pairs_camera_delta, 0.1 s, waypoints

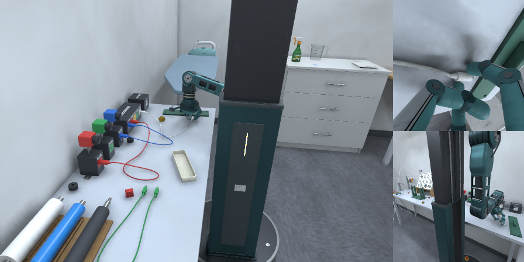R -27 -66 1439, 7 56 83, 21 -82 53, 32, tips 0 29 107, 19 11 152, -19 11 153. Base. Camera 596, 4 -89 -45

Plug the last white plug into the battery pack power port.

position x=+0 y=+0 z=+0 grip=-10 thumb thumb_x=+0 thumb_y=+0 thumb_z=+0 index index_x=-7 index_y=-4 index_z=+0 middle middle_x=+7 middle_y=-4 middle_z=+0 | base forward=+0 left=+0 turn_left=+0.0
